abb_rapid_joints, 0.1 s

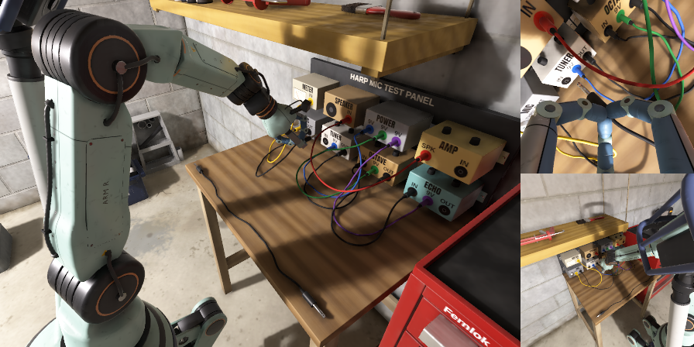R joints -24 0 107 -51 37 -132, 554 119 112, 62 -16 -77, -78 -22 -58, 2, tips 0 -9 129, 9 2 133, -9 2 133. Torso joints 8. Base. Camera 96 -428 535, 40 70 -60, 84 -53 -6
MoveAbsJ [-24.5,0.4,107.0,-51.1,37.1,-131.7], vmax, fine, tool0;
g_MoveTo 2.0;
Set_thumb [0.0,-9.2,129.2];
Set_index [8.6,1.8,133.0];
Set_middle [-8.9,1.6,133.1];
Set_torso [7.8];
Set_base [0.0,0.0,0.0];

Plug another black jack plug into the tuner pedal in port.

MoveAbsJ [-24.3,5.6,103.5,-52.9,35.4,-130.3], vmax, fine, tool0;
g_MoveTo 0.0;
Set_thumb [0.0,-7.4,129.0];
Set_index [-2.6,-1.5,125.2];
Set_middle [2.5,-1.0,125.3];
Set_base [0.2,0.0,0.0];
